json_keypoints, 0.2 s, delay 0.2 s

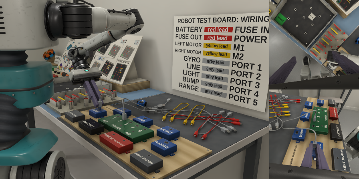R 255 -254 56, -54 -47 -70, -66 75 0, 11. L 439 -43 330, 0 0 -100, 0 -100 0, 128. Base. Camera -709 -447 364, 97 4 -25, 4 -100 0
{"right": {"points": [319.7, -197.9, 140.8, 265.6, -265.4, 56.2, 245.4, -242.2, 56.2]}, "left": {"points": [438.9, -42.5, 450.4, 439.0, -116.6, 330.4, 438.7, 31.4, 330.3]}, "base": [0.0, 0.0, 0.000]}

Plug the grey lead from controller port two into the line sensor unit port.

{"right": {"points": [319.9, -197.9, 133.6, 262.1, -261.4, 49.2, 249.0, -246.3, 49.2]}, "left": {"points": [438.8, -42.7, 450.1, 439.0, -116.7, 330.2, 438.8, 31.3, 330.1]}}
